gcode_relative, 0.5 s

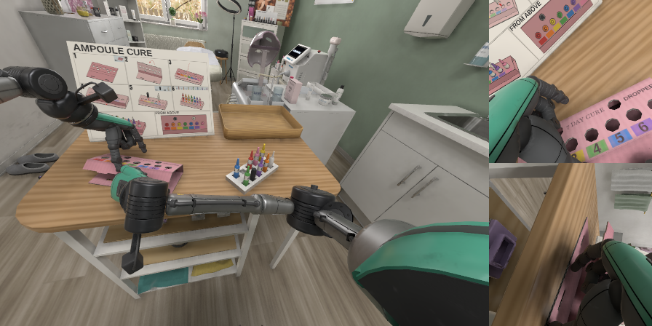R 540 -8 834, 60 -42 -68, 58 82 0, 47, tips 14 4 123, 15 89 124, 6 43 74, -10 40 66, -22 39 60. L 639 14 874, -27 -10 -96, -81 56 18, 63, tips 15 7 124, 15 -99 126, 6 -44 74, -10 -40 66, -21 -39 60. Base. Head -30 28. Camera 185 -46 1200, 63 -44 -64, -48 -87 12

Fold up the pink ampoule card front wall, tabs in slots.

T2 G91 G1 X-0.5 Y1.2 Z-7.6 A5.3 B7.3 C0.4 S60.8
T2 M100 (thumb) -0.5 -1.2 0.8
